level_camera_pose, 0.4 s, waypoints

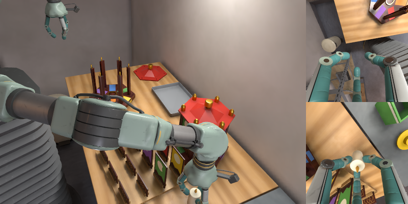R 158 659 418, 0 100 0, -73 0 -69, 31, tips 0 -22 146, 21 12 146, -21 12 146. L -422 430 1092, 0 100 0, 69 0 -73, 43, tips 0 30 147, 25 -15 147, -25 -15 147. Base. Camera 713, 2 60 80, 100 -4 0
R540665354500600500427500431031t500500500i500500500m500500500 L395607523500600500569500427043t500500500i500500500m500500500 B500500500

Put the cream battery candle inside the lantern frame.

R539652354500600500426500432015t500508497i489494495m511493495 L394607523500600500569500427044
